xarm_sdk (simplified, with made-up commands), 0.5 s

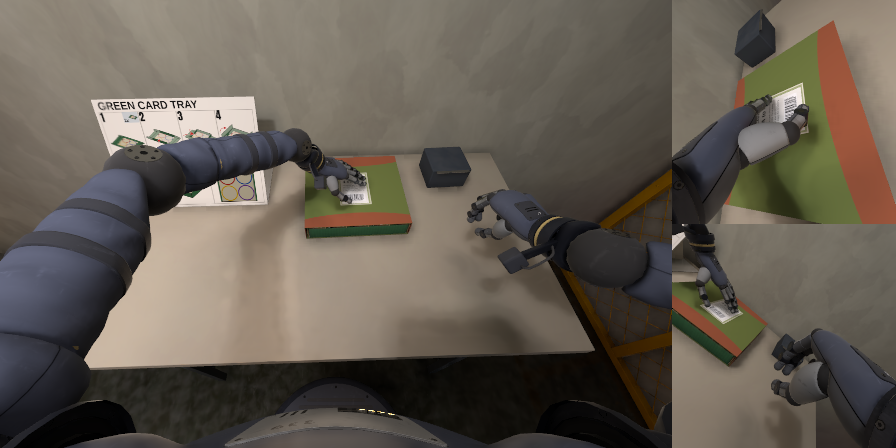R 449 -288 1005, 33 7 -94, 92 19 34, 12, tips 15 33 125, 23 60 125, 7 60 125, -10 41 66, -22 39 60. L 659 10 859, 3 11 -99, -43 90 9, 63, tips 72 -71 91, 26 -143 98, 4 -154 102, -18 -145 98, -40 -122 85. Base. Head 0 54. Camera 124 -1 1459, 58 0 -81, 0 -100 0
right.set_servo_cartesian([449.4, -288.4, 1005.1, 160.0, -0.3, 101.7])
right.set_gripper_position(108)
right.move_thumb(15.3, 32.9, 124.8)
right.move_index(23.3, 59.9, 125.5)
right.move_middle(6.7, 60.2, 125.1)
right.move_ring(-10.0, 40.5, 65.8)
right.move_little(-21.6, 39.0, 59.7)
left.set_servo_cartesian([658.5, 10.2, 859.2, 175.0, 4.0, -154.5])
left.set_gripper_position(554)
left.move_thumb(71.8, -70.7, 91.1)
left.move_index(26.4, -142.7, 98.3)
left.move_middle(4.0, -153.7, 101.8)
left.move_ring(-17.8, -144.6, 97.7)
left.move_little(-40.1, -122.5, 85.2)
base.move(0.0, 0.0, 0.0)
head.move(0.0, 54.3)

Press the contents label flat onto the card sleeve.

right.set_servo_cartesian([448.7, -287.7, 1005.8, 160.0, -0.2, 101.7])
right.set_gripper_position(109)
right.move_thumb(15.5, 32.9, 124.8)
right.move_middle(6.8, 60.2, 125.0)
right.move_ring(-10.0, 40.6, 65.7)
right.move_little(-20.7, 39.1, 59.3)
left.set_servo_cartesian([620.1, 9.0, 847.1, 175.0, 3.9, -154.5])
left.set_gripper_position(552)
left.move_thumb(71.7, -70.7, 91.1)
left.move_index(27.1, -143.1, 97.1)
left.move_middle(3.9, -153.4, 101.5)
left.move_ring(-18.0, -143.9, 98.1)
left.move_little(-40.1, -122.6, 85.1)
